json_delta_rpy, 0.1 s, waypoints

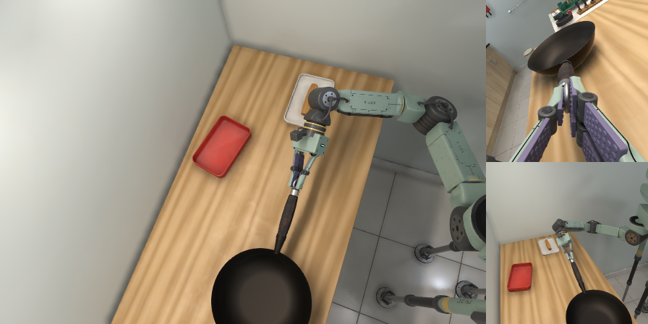R 643 199 143, -36 87 -35, 86 17 -48, 5. Base. Camera 458 408 1117, 33 -14 -93, -71 -68 -15

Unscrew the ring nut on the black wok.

{"arm": {"position": {"x": -0.9, "y": 0.2, "z": 0.7}, "rotation": {"roll": 5.3, "pitch": -14.3, "yaw": 5.3}, "grip": 0.00}, "base": {"forward": -0.5, "left": -0.4, "turn_left": 0.0}}
